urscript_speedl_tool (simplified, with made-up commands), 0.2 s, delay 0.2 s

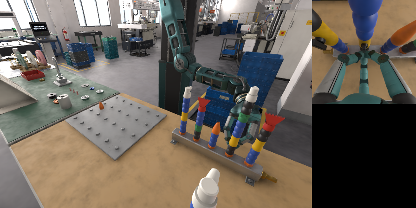R 268 375 343, -42 71 -56, -48 36 80, 0, tips 0 -6 152, 5 3 152, -6 3 152. Base. Camera 438, 0 52 85, 100 1 0

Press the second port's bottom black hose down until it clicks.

speedl(in_tool([0.008, -0.004, -0.066, 0.00, 0.00, 0.00]), a=5)
rq_move(192)
set_thumb([0.000, 0.000, 0.000])
set_index([0.000, 0.000, 0.000])
set_middle([0.000, 0.000, 0.000])
set_base([0.000, 0.000, 0.00])
